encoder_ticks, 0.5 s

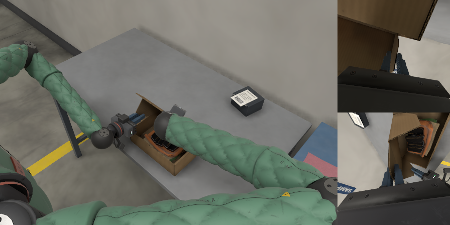R joints 103 45 -122 132 26 -45 19, 676 -58 272, 61 45 -65, -73 2 -68, 7. L joints 65 45 -110 125 -30 -90 112, 675 146 139, 99 6 -16, -6 100 -5, 16. Torso joints 813. Base. Camera 139 -551 1052, 50 49 -72, 70 -71 1
3215,2565,661,3548,2339,1536,2268,7,2782,2560,792,3472,1712,1021,3319,16,813,0,0,2048

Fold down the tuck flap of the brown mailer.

3139,2578,683,3571,2128,1455,2304,8,2842,2636,755,3543,1782,1148,3228,25,812,0,0,2048
